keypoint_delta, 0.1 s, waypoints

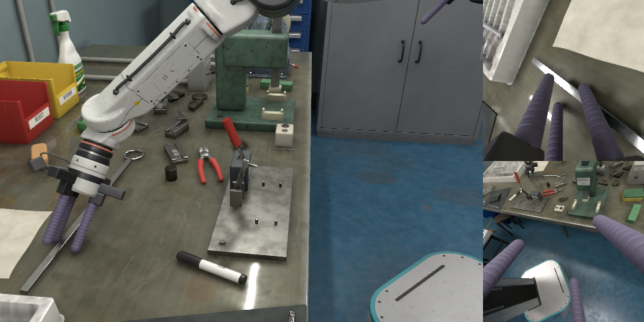R 469 233 1291, -72 61 -32, -63 -39 67, 116. L -333 539 668, -33 75 -58, -57 33 75, 44. Camera 1283, 0 49 87, 100 0 0

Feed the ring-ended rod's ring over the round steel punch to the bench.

R500500500500500500501500500 L515493483531512494542519513
